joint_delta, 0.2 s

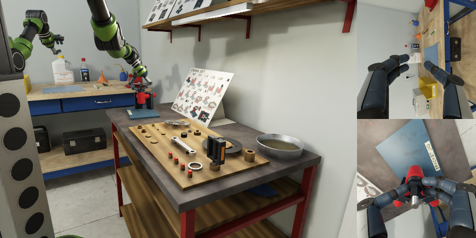R joints -19 38 50 -39 -90 -84, 668 -91 989, 0 2 -100, -24 97 2, 23, tips 0 -22 128, 12 18 129, -12 19 129. L joints 20 8 124 0 -99 0, 611 414 1241, 89 33 -30, -29 -10 -95, 30, tips 0 24 145, 12 -23 146, -12 -23 146. Torso joints 802. Base. Camera -504 -705 1223, 91 29 -30, 31 -95 1

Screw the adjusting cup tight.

R503564384523417680485t500507498i500498499m500496499 L500500501500499500501t500500500i500500500m500500500 B500500500
